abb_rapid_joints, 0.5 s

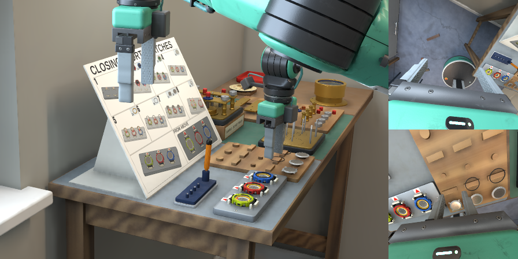R joints 104 62 -116 129 -94 75 -92, 437 -278 55, 0 0 -100, -38 -92 -1, 38. L joints 117 37 -100 86 -69 97 -132, 629 216 309, 0 0 -100, 0 -100 0, 110. Torso joints 579. Base. Camera 373 1141 545, 17 -94 -30, -98 -19 4
T_ROB_R: MoveAbsJ [104.4,62.2,-116.5,129.1,-93.6,74.9,-91.8], vmax, fine, tool0;
T_ROB_R: g_MoveTo 37.9;
T_ROB_L: MoveAbsJ [116.7,37.4,-100.5,86.2,-69.4,97.4,-131.8], vmax, fine, tool0;
T_ROB_L: g_MoveTo 110.0;
Set_torso [579.3];
Set_base [0.0,0.0,0.0];

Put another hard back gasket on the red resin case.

T_ROB_R: MoveAbsJ [104.9,70.0,-119.3,128.7,-95.9,74.8,-99.5], vmax, fine, tool0;
T_ROB_L: MoveAbsJ [116.9,37.2,-100.4,85.9,-69.3,97.6,-131.9], vmax, fine, tool0;
Set_torso [577.0];
Set_base [0.0,0.1,0.0];
